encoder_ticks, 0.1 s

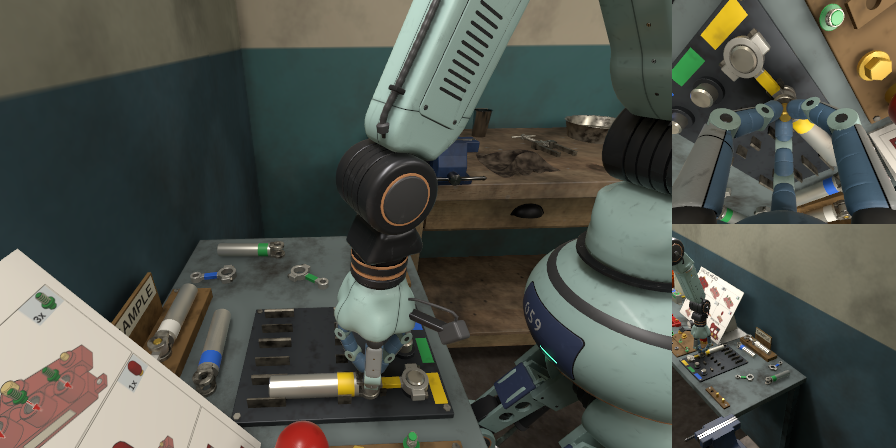R joints -16 24 124 -5 24 -1, 368 110 55, 1 0 -100, 93 38 1, 5, tips 0 -10 146, 10 6 146, -9 5 146. Torso joints 278. Base. Camera 422 414 432, -3 -88 -48, -100 4 -1
1867,2321,3458,1986,2325,2032,5,0,-10,146,10,6,146,-9,5,146,278,0,0,2048

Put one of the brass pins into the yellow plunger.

1867,2330,3457,1984,2317,2034,4,0,4,138,-7,-5,134,8,-5,134,278,0,0,2048
